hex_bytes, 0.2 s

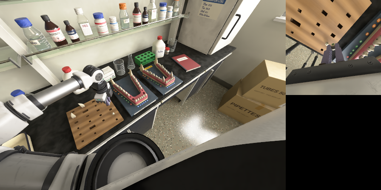R -215 497 325, 0 100 0, 4 0 100, 12. Base. Camera 611, 0 79 61, 100 0 0

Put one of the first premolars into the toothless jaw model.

61299E7FD7F97FDAFBEC4800800800
